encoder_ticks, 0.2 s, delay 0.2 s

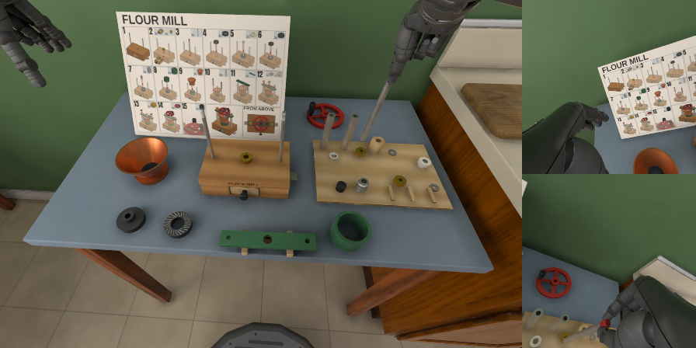R joints 126 41 -104 96 -103 83 -105, 574 -211 1043, 1 0 -100, 94 -35 1, 0, tips 15 37 124, 16 58 125, 7 45 63, -10 42 56, -22 42 51. L joints 89 67 -40 104 -103 97 -130, 488 358 1101, 6 -25 -96, -97 -26 0, 96, tips 15 12 123, 21 -106 124, 4 -106 125, -13 -107 122, -28 -104 102. Torso joints 212. Base. Head 4 45. Camera 134 6 1290, 61 4 -79, 6 -100 -1
3487,2510,869,3144,872,2995,853,0,15,37,124,16,58,125,7,45,63,-10,42,56,-22,42,51,3060,2812,1595,3237,881,3157,567,96,15,12,123,21,-106,124,4,-106,125,-13,-107,122,-28,-104,102,212,0,0,2048,2089,2560

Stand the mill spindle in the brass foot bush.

3508,2426,901,3220,905,3064,996,0,17,57,117,19,39,117,7,45,63,-11,43,56,-22,42,50,3060,2813,1595,3237,881,3157,566,96,15,12,123,21,-106,124,4,-106,125,-13,-107,122,-28,-104,102,212,0,0,2048,2089,2560
